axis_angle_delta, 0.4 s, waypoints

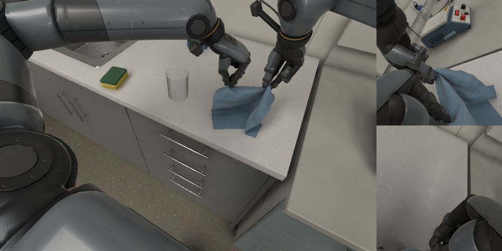R 593 63 135, -32 16 -93, 86 -37 -36, 0, tips 18 46 120, 24 54 123, 6 53 123, -14 43 57. L 552 155 134, 6 0 -100, -52 85 -3, 0, tips 16 -41 124, 24 -52 125, 6 -45 123, -14 -43 56. Camera 115 38 489, 53 31 -79, 50 -87 0

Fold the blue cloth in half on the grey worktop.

right position: 1.3 -0.9 5.0; rotation: 0.25 -0.35 -0.90 9.6; thumb: 0.2 1.6 -0.8; index: -0.1 -1.0 -0.4; middle: 0.0 -1.0 -0.5; ring: 0.0 0.0 0.0
left position: 2.2 -0.5 5.3; rotation: 0.11 -0.75 -0.66 7.2; gripper: 0.0; thumb: 0.5 -2.9 -1.3; index: -0.1 1.7 -0.7; middle: 0.0 1.0 -0.6; ring: 0.0 0.0 0.0
